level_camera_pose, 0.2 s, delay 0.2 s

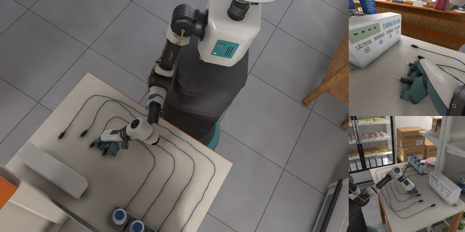R -83 1395 398, -21 86 -46, -91 0 40, 14, tips 17 27 107, 17 67 107, 6 44 74, -10 40 66, -21 39 60. Base. Camera 1399, 14 91 38, 99 -16 0
R479849349479586454409500540014t500500500i500500500m500500500r500500500l500500500 B500500500

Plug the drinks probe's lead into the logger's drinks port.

R479850349479586454409500540013m500500499
